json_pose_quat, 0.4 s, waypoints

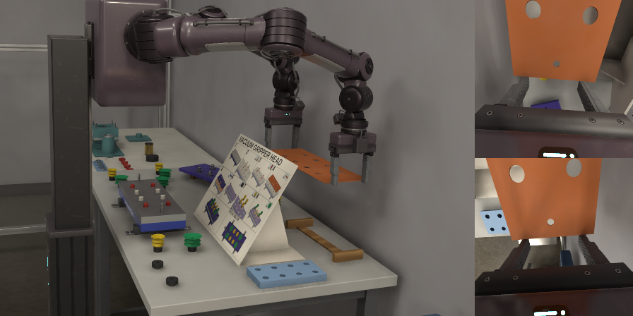R 557 -328 238, 0 -2 -100, 100 2 0, 80. L 548 72 238, 0 2 -100, -100 -2 0, 80. Base. Camera -254 -1620 640, 35 91 -23, 94 -35 4
{"right": {"position": [0.557, -0.328, 0.238], "rotation": [0.008, 0.700, 0.714, -0.009], "gripper": 0.080}, "left": {"position": [0.548, 0.072, 0.238], "rotation": [0.009, -0.715, 0.699, 0.007], "gripper": 0.080}, "base": [0.000, 0.000, 0.000]}

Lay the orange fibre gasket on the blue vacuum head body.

{"right": {"position": [0.538, -0.302, 0.323], "rotation": [0.002, 0.700, 0.714, -0.001]}, "left": {"position": [0.532, 0.082, 0.324], "rotation": [-0.003, -0.712, 0.702, -0.002]}}
